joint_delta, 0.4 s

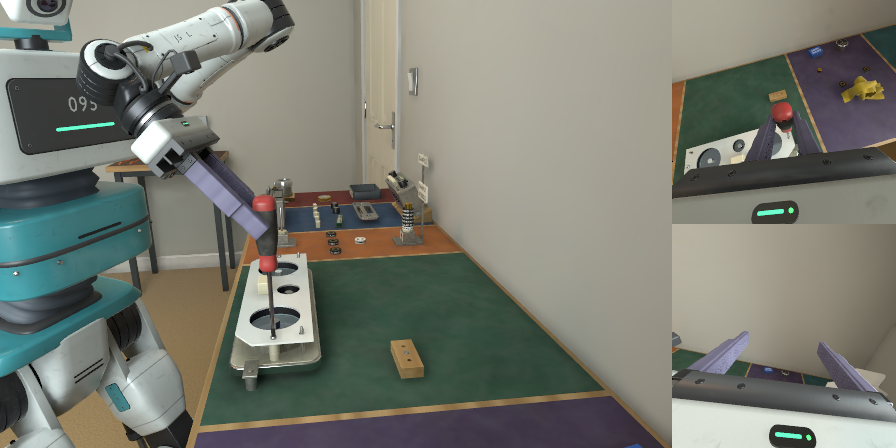R joints 40 53 26 139 -103 83 17, 427 -272 497, 91 41 -7, 42 -90 11, 128. L joints 117 0 -100 112 77 -97 -53, 434 -9 225, 65 19 -74, 30 -95 1, 32. Torso joints 338. Base. Camera 737 -504 395, -35 89 -29, 93 36 -3

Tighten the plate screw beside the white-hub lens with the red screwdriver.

R500500497499499499499500 L496530492543464534466468 B500500500
